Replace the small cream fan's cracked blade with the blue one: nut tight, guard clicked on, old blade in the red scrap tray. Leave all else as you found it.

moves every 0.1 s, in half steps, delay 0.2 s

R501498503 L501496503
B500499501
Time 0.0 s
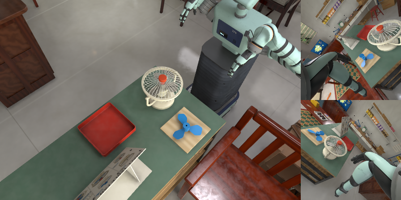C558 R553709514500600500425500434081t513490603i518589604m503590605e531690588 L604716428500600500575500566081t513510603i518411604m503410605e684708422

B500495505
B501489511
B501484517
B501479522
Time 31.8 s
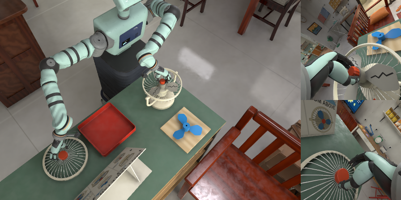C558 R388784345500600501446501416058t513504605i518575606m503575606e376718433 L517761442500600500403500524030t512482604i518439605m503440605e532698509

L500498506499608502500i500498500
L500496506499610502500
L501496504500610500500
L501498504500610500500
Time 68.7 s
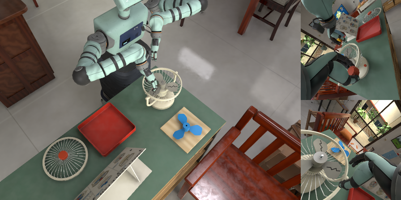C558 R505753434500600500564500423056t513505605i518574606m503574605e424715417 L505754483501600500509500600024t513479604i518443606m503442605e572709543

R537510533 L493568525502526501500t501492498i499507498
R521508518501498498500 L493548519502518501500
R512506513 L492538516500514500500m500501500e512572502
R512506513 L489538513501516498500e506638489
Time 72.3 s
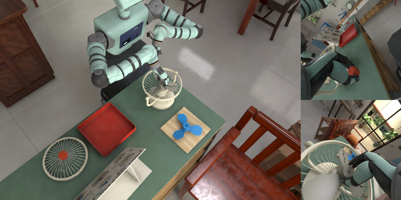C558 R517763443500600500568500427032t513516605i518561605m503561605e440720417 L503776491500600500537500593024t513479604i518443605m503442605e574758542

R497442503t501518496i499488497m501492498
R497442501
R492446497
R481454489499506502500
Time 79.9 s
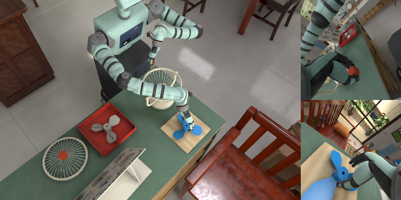C558 R551789389500600500547500412056t513504605i518573605m503574606e467738428 L503776491500600500537500593024t513479604i518443605m503442605e574758542

R501526504i500495500m500495500 Lt502491498i499506499m500502499
R499520504t500504500i500495500m500495500
R499508504500498500500i500495500m500495500
Rt500504500i500495500m500494500
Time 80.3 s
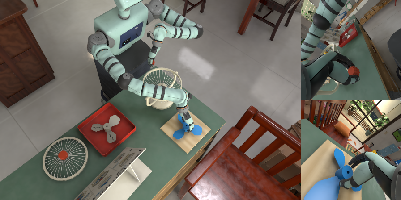C558 R552795390500600500547500412045t513509605i518566605m504567606e468741429 L503776491500600500537500593024t513479604i518442606m503442605e574758542

R497496503t499504500i500495500m500494500
Rt499504500i500495500m500494500
Rt500505500i500495500m500494500
Rt500500499i500495500m500497500
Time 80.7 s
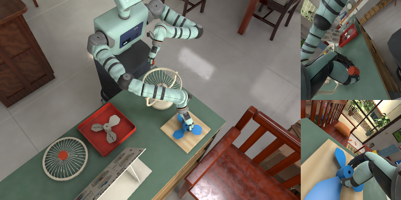C558 R552795390500600500548500412035t513513605i518561605m504560606e468742429 L503776491500600500537500593024t514479604i518442606m503442605e574758542

Rt500505499i499498499m500498499
Rt501513498i499494498m500497498
R497490501t501520497i499491498m500495498
R497478501t501519496i500490498m500494498
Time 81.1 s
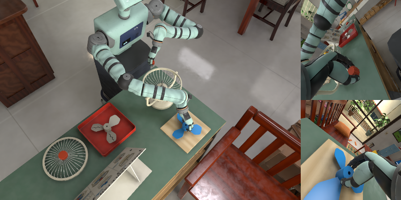C558 R552795390500600500548500412032t513514604i518559605m503559605e468742429 L503776491500600500537500593024t514479604i518442606m503442605e574758542

R497456503t501519496i500488497m500492498 Lt500491498
R497438503t501518496
R495428502
R494422504e501470503
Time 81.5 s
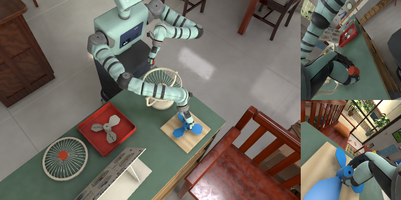C558 R552787390500600500548500412031t513515604i518559605m503559606e467737428 L503776491500600500537500593024t513479604i518442606m503442605e574758542

R495408507
R492396510
R491392512
R489394513500498500500
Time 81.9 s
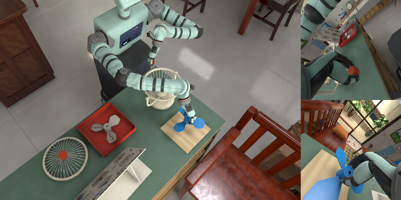C558 R551768391500600500548500412031t513515604i518558605m503559606e466727428 L503776491500600500537500593024t513479604i518442606m503442605e574758542

R482412525500496500500
R472436543500494500500
R458464563502490501500
R445488582502488501500e436490471
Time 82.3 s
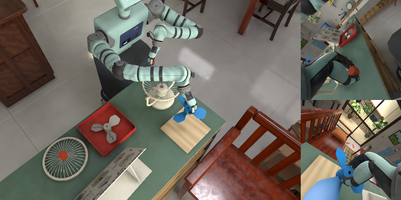C558 R548749396500600499550499413031t513515604i518558605m503559606e461716427 L503776491500600500537500593024t513479604i518442606m503442605e574758542

R440498589502488501500
R439500591502486501500t499518496m501492497 Lt499491497
R441502593502486501500
R441502592502486501500
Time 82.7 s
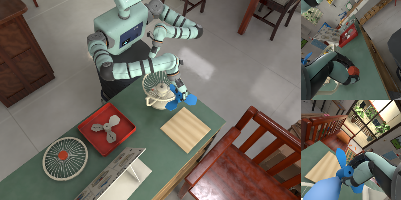C558 R535748415501600499558499419031t513515604i518558605m503559606e447712422 L503776491500600500537500593024t513479604i518442606m503442605e574758542

R441500592503486503500
R443500588503488503500
R455502571502492501500e486500497 Lt502492498
R468502552502494501500
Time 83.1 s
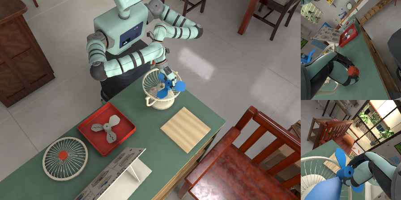C558 R521748436501600499567499425031t512515604i518558605m503559606e439709420 L503776491500600500537500593024t511479604i518442606m503441605e574758542

R478502537
R484502526
R490500516
hold
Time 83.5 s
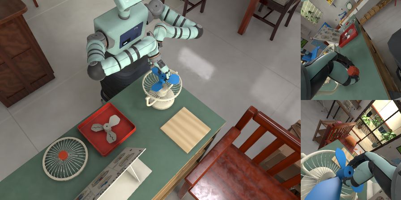C558 R517749443501600500568499427031t512515604i518558605m503559606e437709420 L503776491500600500537500593024t512479604i518442606m503442605e574758542

Rt502518496
hold
hold
hold
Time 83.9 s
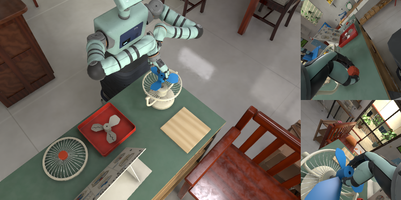C558 R517749443501600500568500427031t512515604i518558605m503559605e437709420 L503776491500600500537500593024t512479604i518442606m503442605e574758542

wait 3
R501500503499500502500
R505500504499500504500
R505500504497500503500
R505502504497500503500
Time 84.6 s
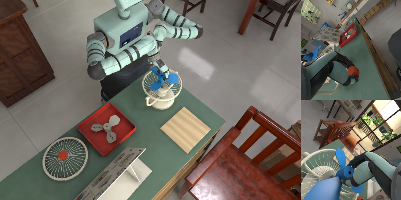C558 R518750443499600500568501427031t513515605i518558605m503559605e438709420 L503776491500600500537500593024t512479604i518442606m503442605e574758542

R502506505
R499508504
R497508501
R497506501
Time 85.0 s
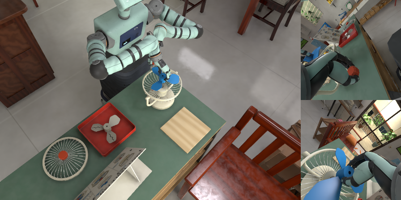C558 R518751444498600498568501427031t513515605i518558605m503559605e440709421 L503776491500600500537500593024t512479604i518442606m503442605e574758542

R499504502
R499504502
hold
hold
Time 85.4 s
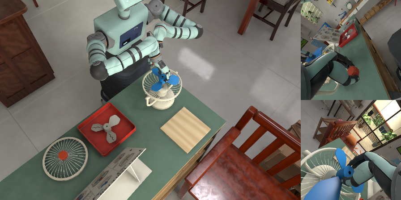C558 R518753444498600498568500427031t513515605i518558605m503559605e440710420 L503776491500600500537500593024t512479604i518442606m503442605e574758542

hold
R497508501
R497520501
R499524502
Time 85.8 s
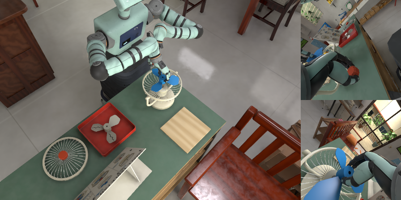C558 R518755444498600498568500427031t513515605i518558605m503559605e440710420 L503776491500600500537500593024t512479604i518442606m503442605e574758542

R499526504
R499530502
R497524501
R497520503
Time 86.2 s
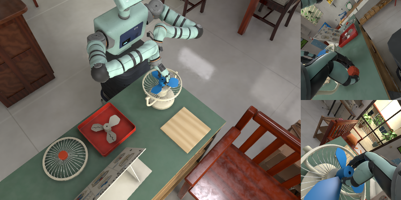C558 R518761444498600499568501427031t513515604i518558605m503558605e441714419 L503776491500600500537500593024t512479604i518442606m503442605e574758542

R497518503
R499512502
R499506502
hold
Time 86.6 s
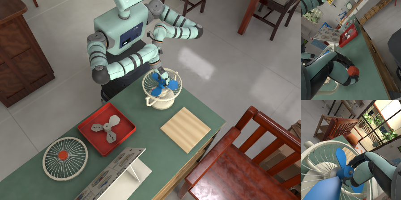C558 R518765444498600499568500427031t513515604i518558605m503559605e441716419 L503776491500600500537500593024t512479604i518442606m503442605e574758542

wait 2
Rt500509499i499495499m500496499
R497498501500498500500t500501500i500500501m500499500
R497498503500500500500t500499500i500501500m500501500
R499494504500504500500t500499500i500501500m500502500 L498490499500498500500
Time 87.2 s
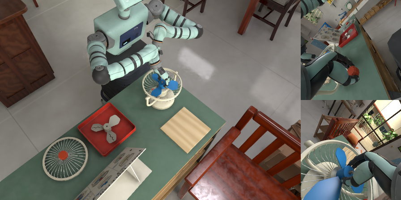C558 R518766444498600499569501427032t513514605i518559605m503559605e441716419 L503776491500600500537500593024t512479604i518442606m503442605e574758542

R499466502t500498500i500502500m500502500 L502456490500486500500
R494438498t500497500i500502500m500502500 L506420477500472500500
R480436491498504499500t500493500i500509500m500509500 L506406470500466500500e497390467
R463450478500512500500t500490500i500513500m500513500 L505410470500466500500e492398476
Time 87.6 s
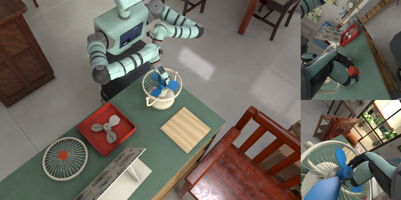C558 R518761443497600499567501426036t513513605i518561606m503562606e440712420 L504770489500600500530500595024t512479604i518442606m503442605e575746538

R443472458500518500500t500493500i499511500e443494492 L506434470498466499500e487418483
R425490443500524500500t500497500e423504489 L508462473498464499500e486438486
R416498438500526500500e415506495 L505480474500464500500e485454484
R414498439500526500500 L506488479500466500500
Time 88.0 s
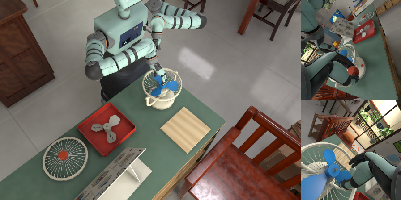C558 R509753436498600499559500419057t512504605i518573606m503574606e427710419 L505754482500600500504500600024t512479604i518442606m503442605e572726533

R414498439497528501500 L506494479498466499500
R415498440497528501500 L506494479498466499500
R415498440500526500500 L507496479498466499500t501492499i500508498m501503499
R415498440500526500500 L508496477498466499500
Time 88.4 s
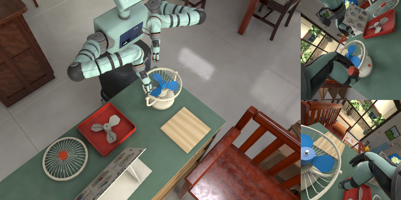C558 R490753422498600499541499409058t512504605i518574606m503575606e407710420 L507752476500600500477500597024t512479604i518442606m503442605e568717530

R416498438499528502500 L506496477500466500500t501491499
R416500438499528502500 L506496477500466500500t502489498i499508498m500503499e471472479
R417498440497526501500 L508496477498466499500t502490498i499507498e471474481
R417498442497526501500 L508496477498466499500t502491498e468470482
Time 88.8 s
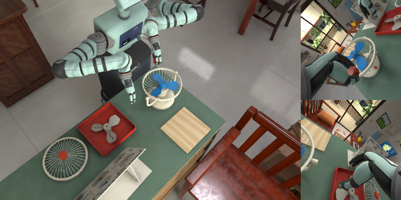C558 R469753406499600500519500402058t512504605i518574606m503575606e389712426 L509752470500600500449500586024t512479604i518443606m504442605e562709526

R415498442500528500500 L507494479500464500500t501491498e470472483
R415502440500526500500 L507496479500464500500
R419508441498524499500 L508496477498466499500
R421520442497524501500 L508496477498466499500
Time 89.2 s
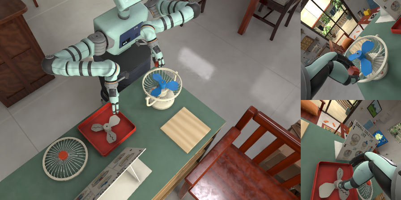C558 R452754394499600500502500400058t512504605i518574606m503575606e377712434 L510752465500600500430500571024t513479604i518443605m504442604e555702523

R420528444499522502500 L508496477500466500500t501489497i499508498
R422532444500520500500 L506496477500466500500t501487497i499509498m500503499
R422534444498520499500 L506494479498466499500
R422534444497520501500 L507494479498466499500t501488497
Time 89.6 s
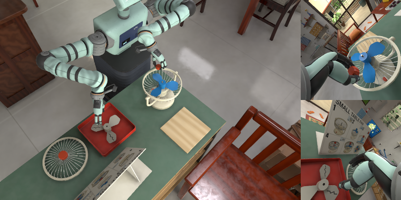C558 R434759380499600501484501401058t512504605i518574606m503575606e371713440 L512752459500600500414500550024t513479604i518443605m504442604e547696519

R424532445497520501500 L507496479500466500500e453482483
R424534445498520499500 L508498477500466500500e444478484
R422534444498520499500 L508500473498468499500e443484481
R422534444498520499500 L510502467498472499500
